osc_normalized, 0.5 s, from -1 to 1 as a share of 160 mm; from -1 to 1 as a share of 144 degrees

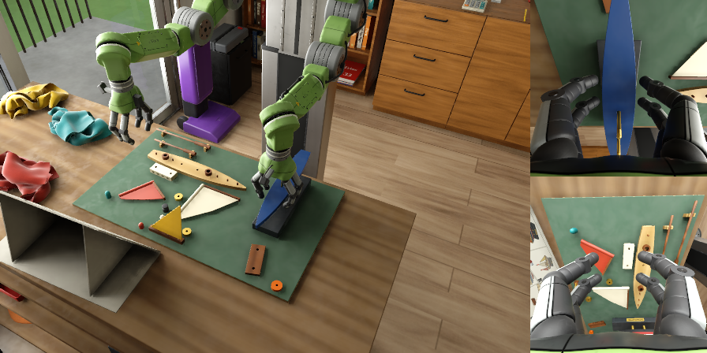R 542 -236 181, 0 0 -100, -100 -1 0, 54, tips 18 -35 147, 18 35 146, -18 35 147, -18 -35 146. L 512 206 103, -1 -1 -100, -1 -100 1, 57, tips 18 36 146, 18 -36 146, -18 -38 146, -18 39 146. Base. Camera 1243 534 935, -65 -32 -69, -45 89 1

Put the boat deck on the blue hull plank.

[-0.087, 0.133, -0.116, 0.000, 0.000, 0.000, -0.11, 0.000, -0.049, 0.000, 0.000, 0.053, 0.000, 0.000, 0.053, 0.000, 0.000, -0.053, -0.005, 0.017, 0.034, 0.189, -0.009, -0.007, -0.010, 0.05, 0.000, 0.009, 0.006, 0.000, -0.003, 0.006, 0.000, 0.000, 0.000, 0.000, 0.000, 0.000, 0.000, 0.000, 0.000]
